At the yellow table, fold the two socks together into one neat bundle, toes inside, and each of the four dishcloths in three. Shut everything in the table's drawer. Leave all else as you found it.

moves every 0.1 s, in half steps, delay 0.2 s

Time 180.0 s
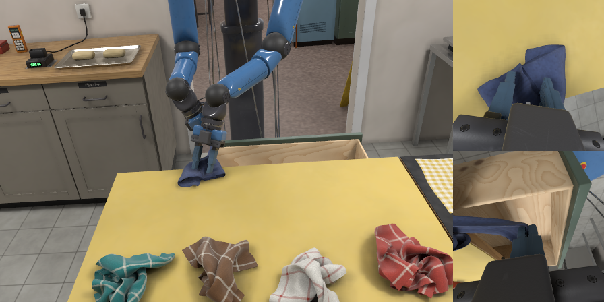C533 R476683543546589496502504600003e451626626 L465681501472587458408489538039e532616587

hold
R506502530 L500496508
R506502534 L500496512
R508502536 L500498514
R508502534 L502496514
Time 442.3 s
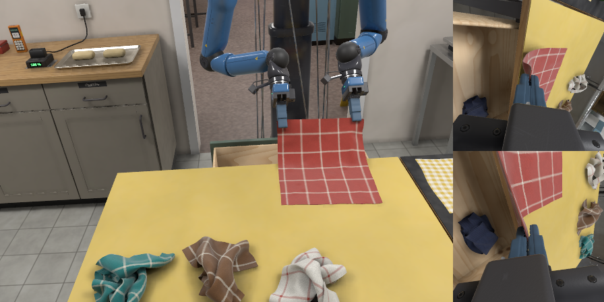C533 R531663526499572430499430428006e474635621 L590663530500572430499430428002e632627638

R500500500
hold
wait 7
R500494496 L500488500498500500500
R500488492 L498476498496500500500
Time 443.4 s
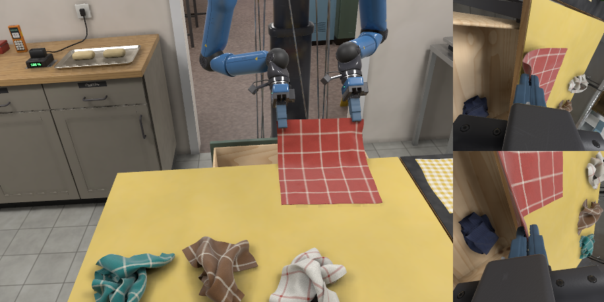C533 R531663526499572430499430428006e474635621 L590663530500572430499430428002e632627638

R500484486 L500472494496500500500
R500484480502500500500 L500472488
R500488474508500500500 L500476476504500500500
R500490470512500500500 L500480464510500500500
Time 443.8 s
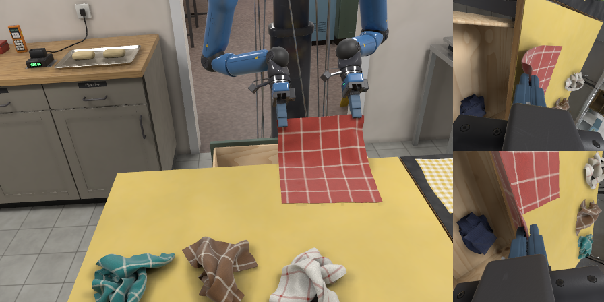C533 R531661524499572430499430428006e476636621 L589659530500570429499429430002e633627638

R498492468514500500500 L500484456514500500500
R498494466518500500500 L500488450518500500500
R500496468520500500500 L500492450518500500500
R500498470518500500500 L500496454518498500500
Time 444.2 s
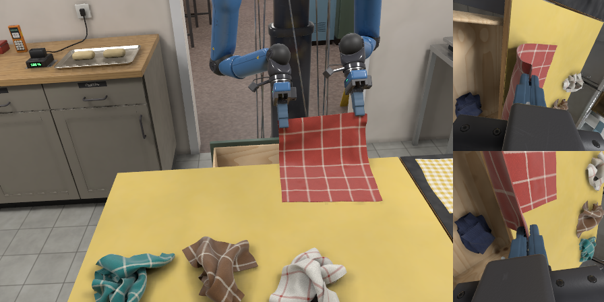C533 R530658517500578438499438422006e488640613 L589654521500575434499434425002e619636627

R500500470518500500500 L500500458520498500500
R500502472520500500500 L500504460522500500500
R500508472522500500500 L500510462524500500500
R500512472522500502500 L500516462526500500500
